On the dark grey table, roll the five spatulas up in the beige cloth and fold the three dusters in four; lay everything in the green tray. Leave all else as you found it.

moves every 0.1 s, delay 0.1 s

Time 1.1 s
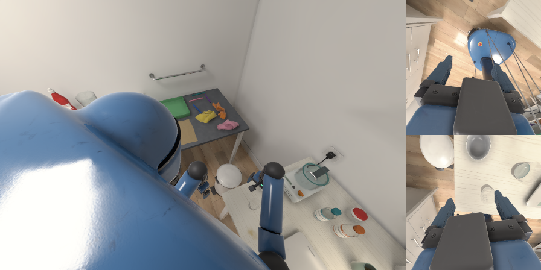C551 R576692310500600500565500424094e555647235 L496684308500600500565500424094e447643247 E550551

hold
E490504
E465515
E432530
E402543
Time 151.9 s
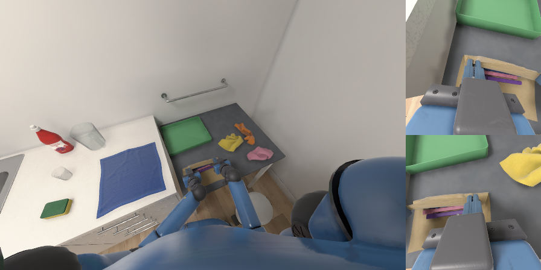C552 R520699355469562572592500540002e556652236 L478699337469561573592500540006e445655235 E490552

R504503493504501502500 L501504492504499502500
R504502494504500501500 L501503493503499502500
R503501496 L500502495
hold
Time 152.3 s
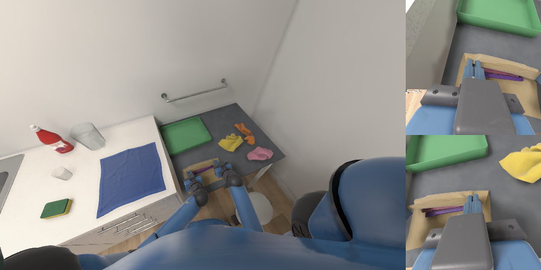C552 R522700352467558575592500540002e557651232 L479700334468557575592500540006e443654234 E490552

hold
hold
R502501500 L499501499
R502502499501501500500 L499502497
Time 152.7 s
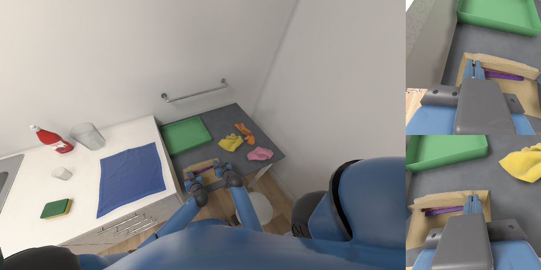C552 R522701352467558575592500540002e557651231 L479701334468557575592500540006e443654233 E490552

R503504497 L499504496
R503505496 L500506496
R503505497 L500506496
R503506497 L500506496
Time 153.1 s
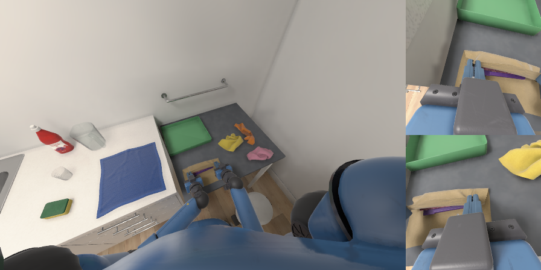C552 R522702350467557576592500540002e557651230 L480703333468557575592500540006e443654233 E490552

R503505497 L499505496
R502503498 L499503497
L499502498500499501500
hold
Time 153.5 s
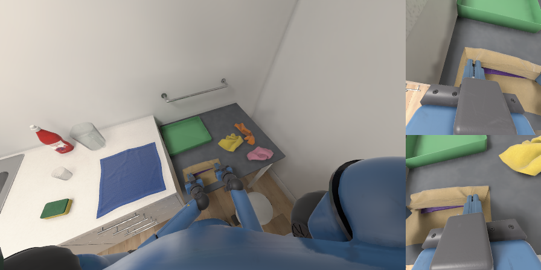C552 R523704349467557575592500540002e557651229 L480704332468557575592500540006e443654233 E490552

L498500499
hold
R500500500500500500500 L500500500500500500500
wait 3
R500500500 L500500500500500500500
hold
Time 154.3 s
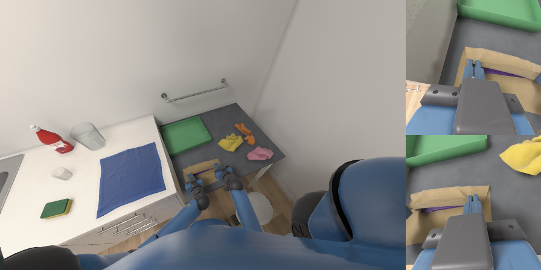C552 R522705349467557575592500540002e557651229 L481704332467557575592500540006e443654233 E490552

hold
hold
R500500500500500500528 L500499500500500500524
hold
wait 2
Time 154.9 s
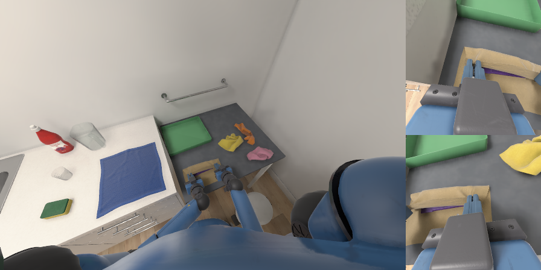C552 R522705349467557575592500540002e557651229 L481704332468557575592500539014e443654233 E490552

L500500500
hold
hold
hold
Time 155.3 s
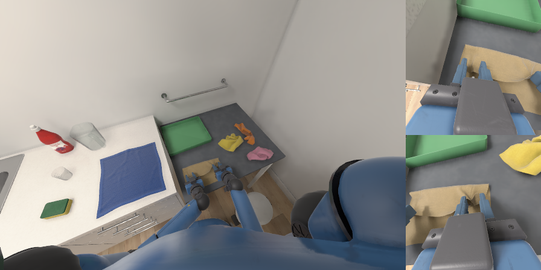C552 R522705349467557575592500540030e557651229 L481704332468557575592500539030e443654233 E490552

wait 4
R503499498 L499500496500499500500
R505498496499501499500 L499500493499499500500
R506498492 L500500490498499500500
R507498490498500499500 L501500487498500499500
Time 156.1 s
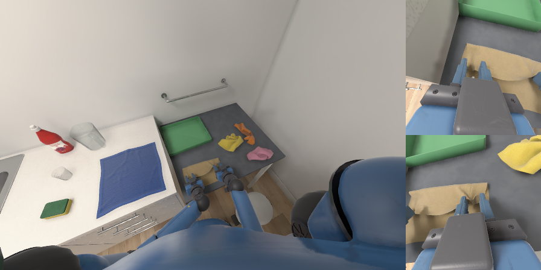C552 R524704348468558575592500539030e557650228 L480705330467558575591500540030e442654233 E490552

R507499489 L502499487498500499500
R506497490498500499500 L502498488498499499500
R505495491495500498500 L503494491496500498500
R504491493494500498500 L503491493494500497500
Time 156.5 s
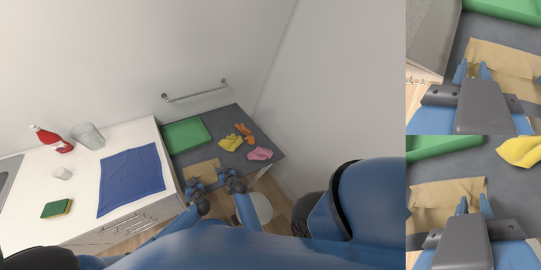C552 R527703343469561573592500539030e557649224 L481704324467561572591500541030e440654231 E490552

R502490494494500497500 L502490494494500497500
R502490494494500497500 L502490494494500498500
R502491495495500498500 L502491495495500498500
R502494497496500499500 L502493497496500498500
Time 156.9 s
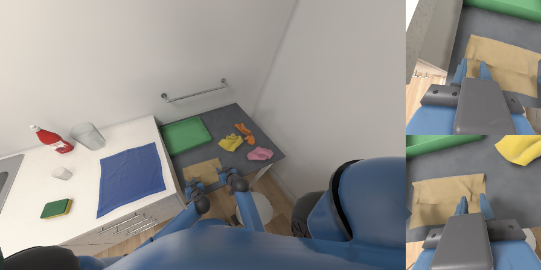C552 R528699340472569567592500539030e557649223 L483699321470569566591500541030e439654230 E490552

R501497499498500499500
hold
hold
hold
R498499501498498499540 L500499502498502500540
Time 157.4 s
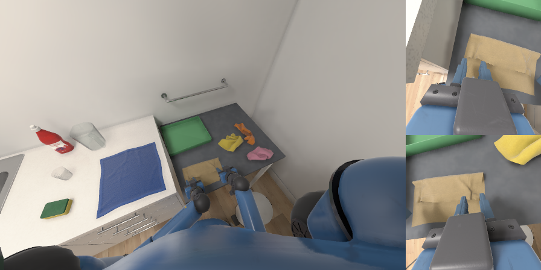C552 R528698340473571565592500539030e557649223 L483698321471571565591500541030e439654230 E490552

R497498503495495497540 L501498505495505499540
R495496505493492495540 L501496508491508498540
R494496506491490494540 L501495510489510497540
R493496506489489493540 L501495510488511497540
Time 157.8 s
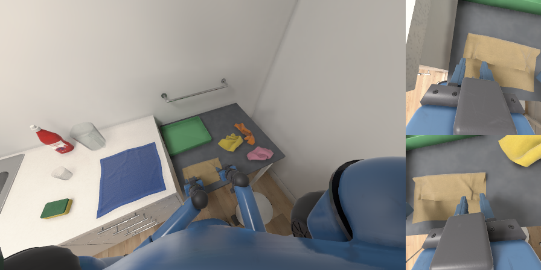C552 R527697341471576558589498546030e556650228 L483697323477576561594502534043e440654231 E490552

R494495506489489493540 L502495510488512497537
R494495506490489494536 L502494510488512497500
R494495506490489494500 L501494509488511497500
R494495505490489493500 L501494509489512498500
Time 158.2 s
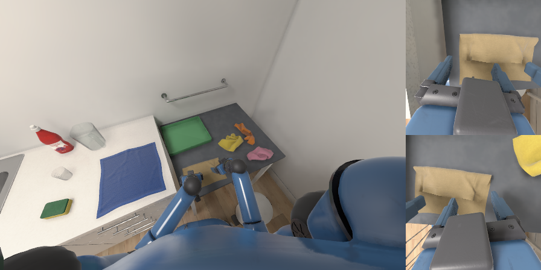C552 R524695344471587541580498560087e554654241 L484695327490587548599502516094e444654234 E490552

R494496505491488493500 L501495509490513499500
R493499504494487495500 L502499508493514500500
R493501503497486496500 L503502507495515501500
R493502502498485496500 L502502505495515502500
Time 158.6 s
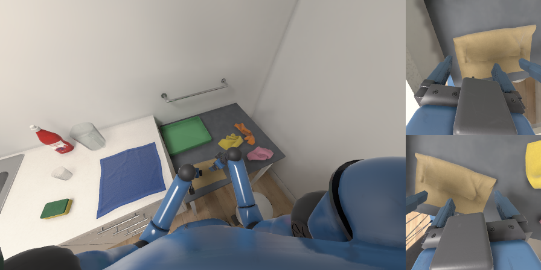C552 R521694346474593524567500574094e552655254 L484694331501593536600501496094e448654240 E490552

R493502502499484495500 L502501505496516502500
R494502502499484495500 L502502506496516502500
R494502503498485496500 L502502506496516502500
R494502503498485496500 L502503506496516502500
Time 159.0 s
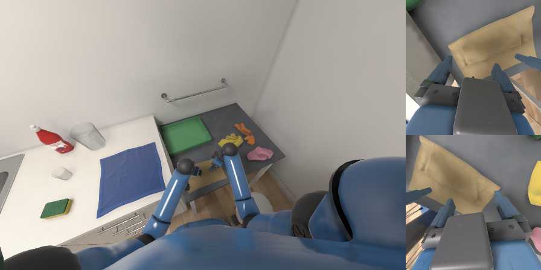C552 R518695347476596516547497588094e550654261 L485695334506596529596503472094e450654245 E490552

R494502503498485496500 L502502506496516502500
R494502503498485496500 L501502505495516502500
R494502502499485496500 L501502506495515502500
R494502502499485496500 L502502506496515502500
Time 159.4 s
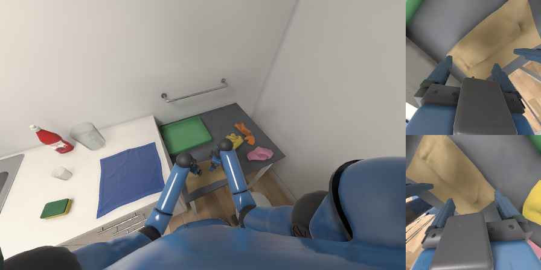C552 R516696348479597507526498597094e548653268 L486696336509597520586503449094e452653251 E490552

R494502502498485496500 L502502505496516502500
R494502503498484496500 L502502505496516501500
R495503502499484496500 L501503505496516502500
R495505502500484497500 L501505505498516502500
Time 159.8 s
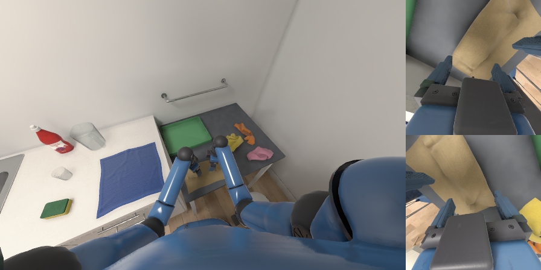C552 R513697349484599500502500600094e546652274 L487697339510599512571501430094e454652258 E490552

R496507501500484498500 L502507503499516501500
R497507501500484498500 L502508502499516501500
R497507500501484498500 L502507502499516502500
R497506500501487499500 L502505503500513501500
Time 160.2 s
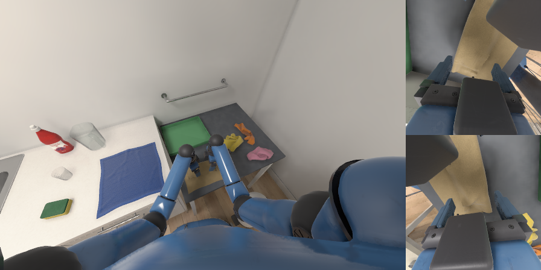C552 R511700350488599497477500597094e544651277 L488700340510599506551500414094e455650262 E490552

R498504501500491500500 L501504502500509501500
R499502501500495500500 L500502500500505501500
R500500500 L500500500
hold
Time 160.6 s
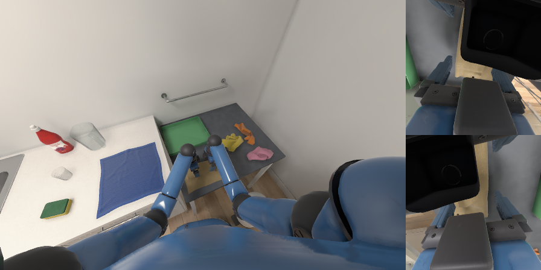C552 R510702350490599496462500593094e543651278 L488702341509599504537501407094e456650264 E490552

hold
R500503500 L500503500
R500507499 L500507500
R501511499 L500511500499500499500
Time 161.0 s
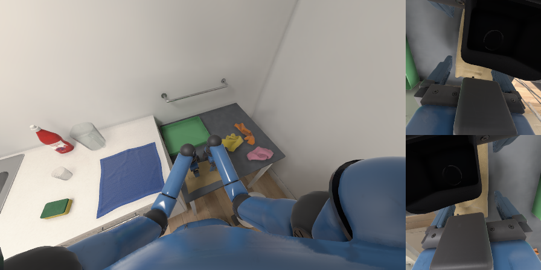C552 R510702350490599496462500593094e543651278 L488702342509599505537501407094e456650264 E490552

R501514499500501500500 L500514501
R501515499 L500515501
R500514499 L500514500
R500512499 L500511500
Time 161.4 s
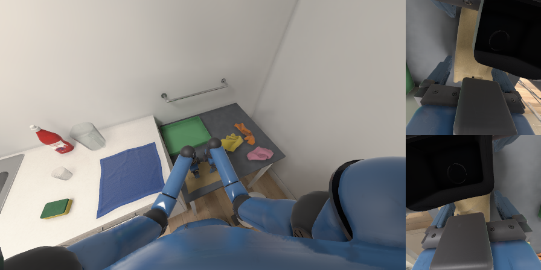C552 R511708350490599496463500593094e544651277 L488708342510599503537499407094e456649264 E490552

R500508500 L500508500
R500504500 L500504500
hold
hold
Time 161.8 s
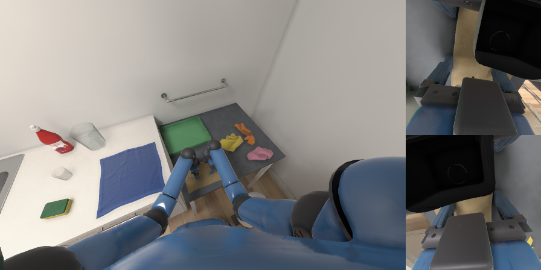C552 R511712350490599496463500593094e544651277 L488712342510599504537500407094e456649264 E490552

hold
R500499500500500499497 L499499500500500500497
hold
R500499500501499500500
R500500500501499500497 L500500500500500500496
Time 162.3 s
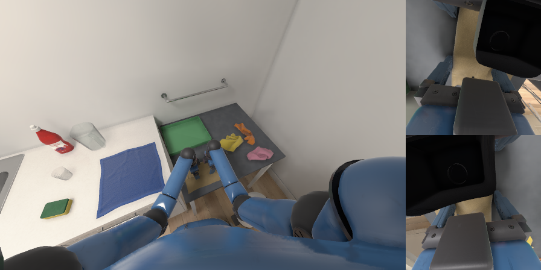C552 R511712350491599496463500593091e544651277 L488712342510599504537500407094e456649264 E490552

R500500500500500500500
R500500500500500500497 L500500500500500500497
L500499501
R500499501500500500497 L499499501500500500497
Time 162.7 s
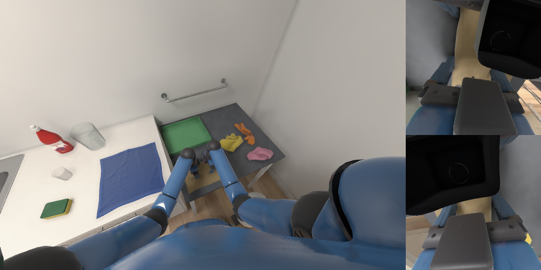C552 R511712350491600497463500593085e544651277 L488712342510599504537500407087e456649264 E490552

R499499502 L499500501
R499500502500500500497 L500500501500500500497
R499500502 L500499502
R499499502500500500497 L499500502500500500497
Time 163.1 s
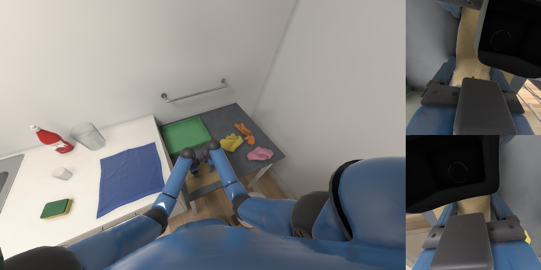C552 R510712351491600497463500593079e543651278 L488712342510599504537500407081e456649265 E490552

L499500501
R499500501500500500497 L500500501500500500497
R499500502 L500499501
R499499502500500500497 L499499501500500500497
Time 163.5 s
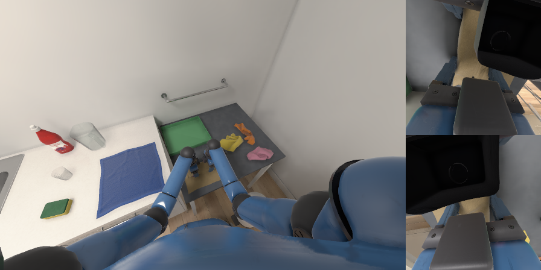C552 R510712351491600497463500593073e543651278 L487712343510599504537500407075e456649265 E490552

R500500501 L499500501
R500500501500500500497 L500500501500500500497
R500500502 L500500501
R499500502500500500497 L499500501500500500497
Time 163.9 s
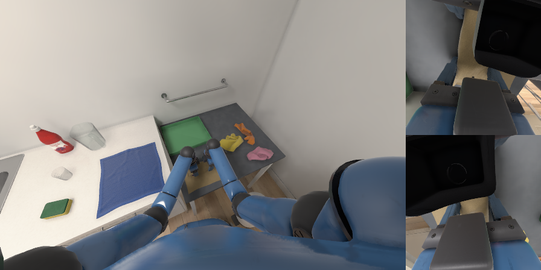C552 R510712352491600497463500593067e543651279 L487712344510599504537500407069e456649266 E490552

L499500502
R499499501500500500497 L499500502500500500497
R499499502
R499500502500500500497 L500500501500500500497
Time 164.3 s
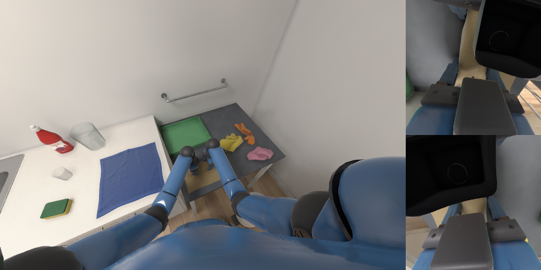C552 R510712353491600496463500593061e543650280 L487712344510599503537499407064e456649267 E490552

R499500502 L500499501
R499499502500500500497 L499499501500500500497
L499500502
R500500502500500500497
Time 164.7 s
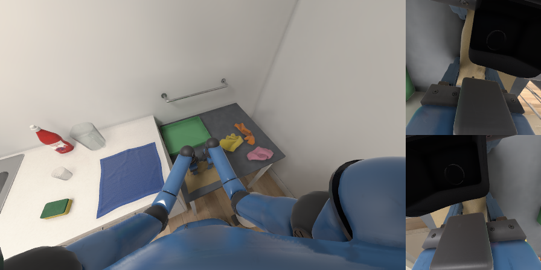C552 R509712354491600496463500593055e542650281 L487712345510599504537499407059e456648267 E490552

R500500502 L500500501
R499500502500500500497 L500500501
hold
L500500500500500500500
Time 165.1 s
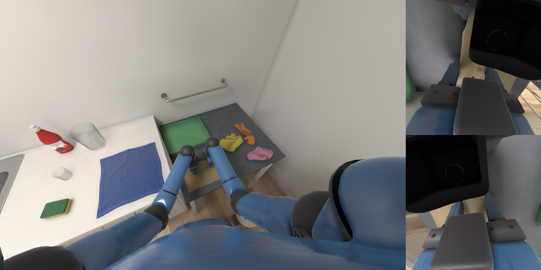C552 R509712354491600496462500593051e542650282 L487712346510599504538500407059e456648268 E490552

hold
hold
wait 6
R500500500501500500497 L500500500500500500497
hold
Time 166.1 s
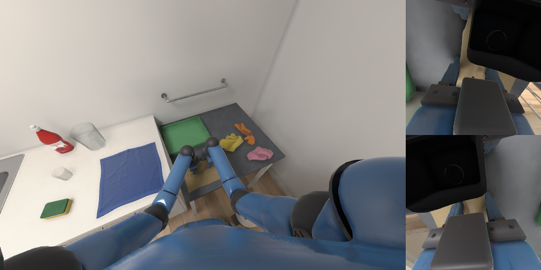C552 R509712354491600496462500593051e542650282 L486712346510599504538500408059e456648268 E490552

R500501500500500500500
hold
hold
L500500500
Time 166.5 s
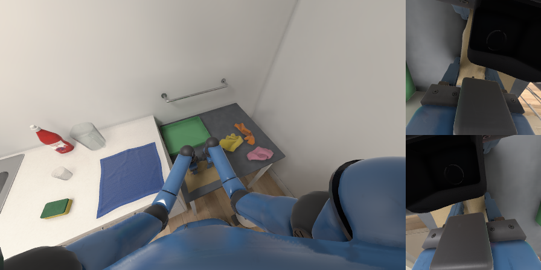C552 R509712355491600496463500593050e542650282 L486712346510599504538500408059e456648268 E490552

R500501500500500500497
hold
L500500500500501500500
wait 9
R500501500500500500505 L500500499500500500504
hold
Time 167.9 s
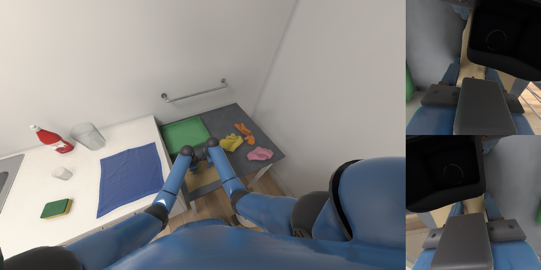C552 R509712355491600497463500593049e542650282 L486712346510599504538500408059e456648268 E490552

hold
hold
L500500501
hold
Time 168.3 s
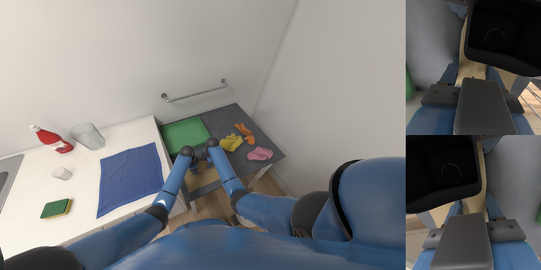C552 R509712354491600497463500593054e542650281 L486712345510599504538500408063e456648267 E490552

hold
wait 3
R500501500 L500501500500501500500
R500502499499499500500
L500501499
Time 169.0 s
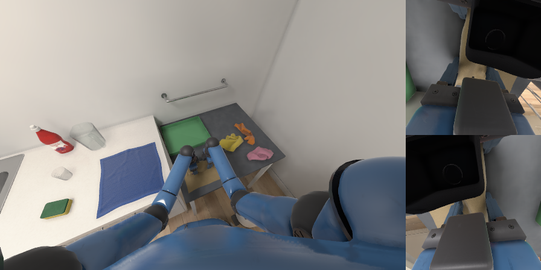C552 R509712355491600497463500593054e542650282 L486712346510599504537500407063e456648267 E490552

R500500500
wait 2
R500500500500500500497 L500500500500500500497
R500500500500500500496 L500500500500500500496
R500500500500500500508 L500499500500500500508
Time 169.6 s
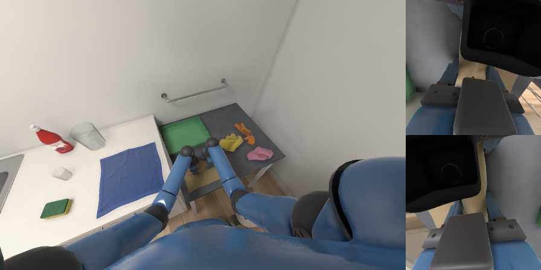C552 R509713354491599496462501593054e542650282 L486713345510599504537500407063e456648267 E490552

R500500500500500500497 L500499500500500500497
hold
hold
hold
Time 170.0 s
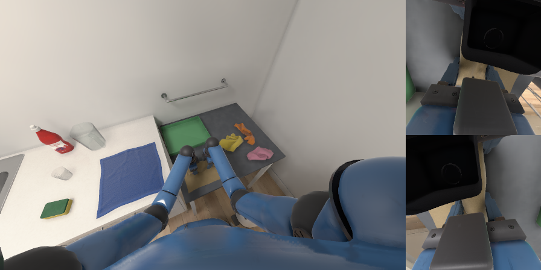C552 R509713354491599495462501593050e542650282 L486712346510599504537500407060e456648267 E490552

hold
hold
hold
hold
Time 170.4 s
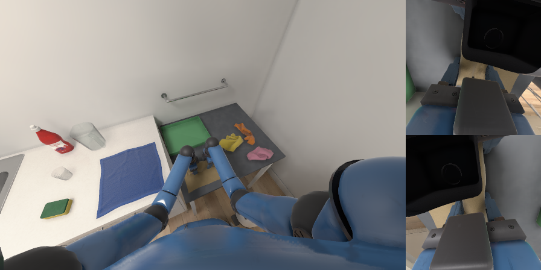C552 R509713354491599495462501593050e542650282 L486712346510599504537500407060e456648267 E490552

R499499500501500501497
R499499500501500501496
R500500500500500500508
hold
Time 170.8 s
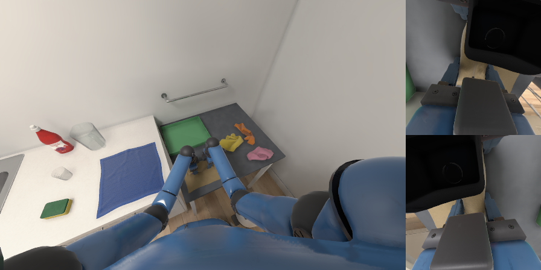C552 R509713354491599496462500592049e542650282 L486712345510599504537500407060e456648267 E490552

R500500500500500500508
hold
hold
hold
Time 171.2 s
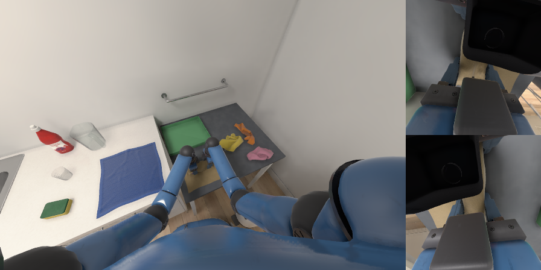C552 R509713354491599496462501592048e542650282 L486712345510599504537500407060e456648267 E490552

hold
hold
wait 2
R499499500503500501500 L500499500502501501500
R499498500505500502500 L500498500504501502500
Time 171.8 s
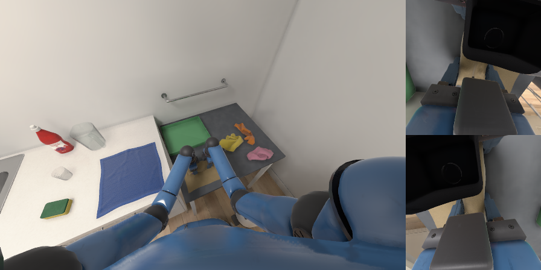C552 R509713354491599496462500593047e542650282 L486712346510599505537501407060e456648267 E490552

R500497500507500503500 L501497499506500503500
R500496499509500504500 L501497499508500503500
R500495499510500505500 L501496499509500503500
R500495499510500505500 L501496499510500504500
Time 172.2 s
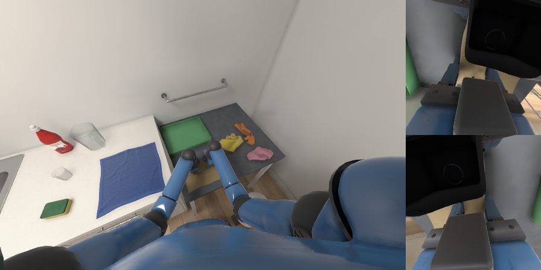C552 R509711354486599507462488592047e544652276 L486711345505599515537512408060e456650263 E490552

R500496500510500504500 L501496499510501504500
R500496500509500504500 L501496499509501504500
R499496499509500504500 L501496499509500503500
R500496499510500504500 L501497499509500503500
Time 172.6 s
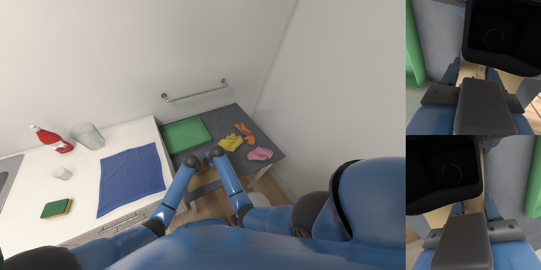C552 R509710354480596521464473589047e547654267 L487709345499596530536528411060e454652256 E490552

R500496499510500504500 L501497498509501504500
R500496498510500504500 L501496498509501504500
R500496499510500504500 L501496498509500504500
R500496499510500504500 L501497498509500504500
